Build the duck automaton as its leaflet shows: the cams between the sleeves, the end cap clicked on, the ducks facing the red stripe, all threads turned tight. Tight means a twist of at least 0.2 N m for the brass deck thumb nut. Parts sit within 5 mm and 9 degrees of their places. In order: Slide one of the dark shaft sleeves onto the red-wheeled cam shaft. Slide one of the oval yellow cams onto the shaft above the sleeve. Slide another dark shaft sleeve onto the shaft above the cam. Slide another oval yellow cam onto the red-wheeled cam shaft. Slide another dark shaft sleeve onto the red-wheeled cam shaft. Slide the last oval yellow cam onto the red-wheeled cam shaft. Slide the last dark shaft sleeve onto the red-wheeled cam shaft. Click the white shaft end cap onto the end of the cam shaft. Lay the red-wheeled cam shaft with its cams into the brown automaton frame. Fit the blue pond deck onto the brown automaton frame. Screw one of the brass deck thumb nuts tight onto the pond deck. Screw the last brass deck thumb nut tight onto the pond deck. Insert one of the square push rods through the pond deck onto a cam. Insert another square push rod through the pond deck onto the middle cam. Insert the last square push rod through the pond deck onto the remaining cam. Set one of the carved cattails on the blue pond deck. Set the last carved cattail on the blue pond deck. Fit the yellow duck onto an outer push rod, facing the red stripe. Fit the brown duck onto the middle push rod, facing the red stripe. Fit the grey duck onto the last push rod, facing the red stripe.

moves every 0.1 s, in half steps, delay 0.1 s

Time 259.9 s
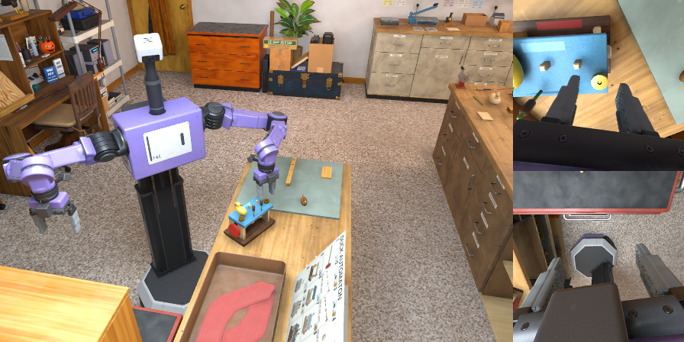C533 R345697470500600500400500500094e292675526 L509740572499600500586500552048e517696655

L604528575500538500500
L605528573500538500500
L604528572500536500500
L602530571500534497500
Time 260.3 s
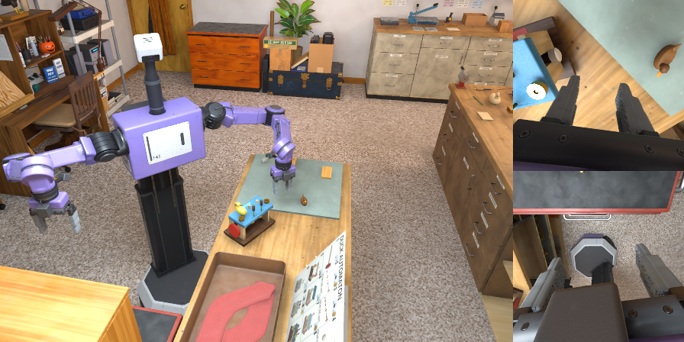C533 R345697470500600500400500500094e292675526 L527745584499600500595501532048e515693667

L599534571500532497500
L598538570500530497500
L586542562500524500500
L572546551500518500500
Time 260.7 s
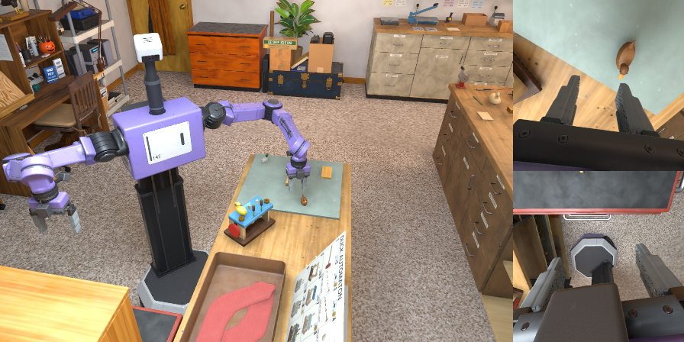C533 R345697470500600500400500500094e292675526 L543751596500600500599500515048e512689674

L545548533500512500500
L526546519
L511532508
hold
